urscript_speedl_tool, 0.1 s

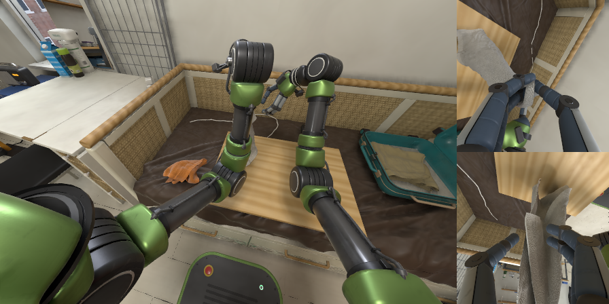R 156 348 573, -53 84 10, 10 18 -98, 44, tips 0 -31 145, 12 30 147, -12 30 147. L 41 229 547, 3 74 67, -17 -66 73, 0, tips 0 5 146, 12 -4 147, -12 -5 146. Base. Head 14 48. Camera 719, 0 74 67, 100 0 0

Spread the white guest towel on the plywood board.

speedl(in_tool([0.001, -0.009, 0.079, 0.00, 0.00, 0.00]), a=5) # right
rq_move(166) # right
set_thumb([0.000, 0.000, 0.000]) # right
set_index([0.000, 0.000, 0.000]) # right
set_middle([0.000, 0.000, 0.000]) # right
speedl(in_tool([0.000, 0.000, 0.000, 0.00, 0.00, 0.00]), a=5) # left
rq_move(255) # left
set_thumb([0.000, 0.000, 0.000]) # left
set_index([0.000, 0.000, 0.000]) # left
set_middle([0.000, 0.000, 0.000]) # left
set_base([0.000, 0.000, 0.00])
set_head([0.00, 0.00])
